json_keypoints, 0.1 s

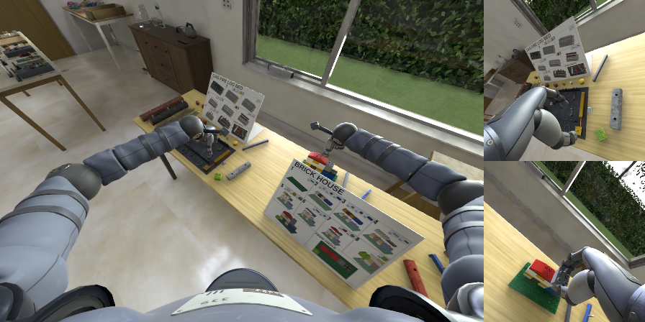R 643 -389 184, 0 0 -100, 83 -56 0, 25, tips 15 27 124, 23 67 125, 6 67 125, -10 43 56, -22 42 51. L 643 132 218, 0 0 -100, -99 11 0, 54, tips 15 -12 124, 24 -81 126, 6 -81 125, -10 -40 66, -21 -39 60. Base. Head 0 52. Camera 126 0 766, 62 0 -78, 0 -100 0
{"right": {"points": [643.1, -388.8, 304.1, 624.2, -376.6, 184.1, 661.4, -401.9, 184.1], "thumb": [15.3, 26.7, 124.0], "index": [23.2, 66.7, 125.2], "middle": [5.5, 66.7, 124.9], "ring": [-10.1, 43.2, 55.7], "little": [-22.2, 42.3, 50.8]}, "left": {"points": [643.2, 132.0, 338.2, 606.4, 135.8, 218.2, 680.0, 127.6, 218.2], "thumb": [15.1, -11.9, 124.2], "index": [23.6, -81.2, 125.7], "middle": [6.2, -80.8, 125.0], "ring": [-9.9, -40.4, 65.9], "little": [-21.4, -38.9, 59.6]}, "base": [0.0, 0.0, 0.000], "head": [0.001, 0.900]}

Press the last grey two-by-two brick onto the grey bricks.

{"right": {"points": [639.5, -428.6, 291.3, 627.2, -419.9, 171.4, 651.2, -437.9, 171.3], "thumb": [20.3, 66.6, 105.1], "index": [20.6, 44.2, 117.1], "middle": [5.3, 46.3, 115.8], "ring": [-10.7, 42.6, 55.6], "little": [-21.9, 42.3, 50.7]}, "left": {"points": [643.2, 132.1, 338.1, 606.3, 136.0, 218.1, 680.2, 127.8, 218.1], "thumb": [15.1, -12.0, 124.2], "index": [23.6, -82.1, 125.7], "middle": [6.1, -80.5, 124.9], "ring": [-9.9, -40.6, 65.2], "little": [-20.8, -39.5, 59.6]}}
